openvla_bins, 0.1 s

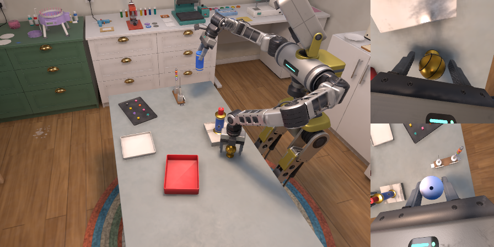R 79 -371 1511, -43 76 50, -23 -62 75, 44. L 222 134 1342, 0 77 64, 98 13 -15, 80. Base. Camera 1787, 0 -77 -64

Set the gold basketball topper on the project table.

128 128 128 128 128 128 79 128 127 128 128 128 128 184 128 128 128
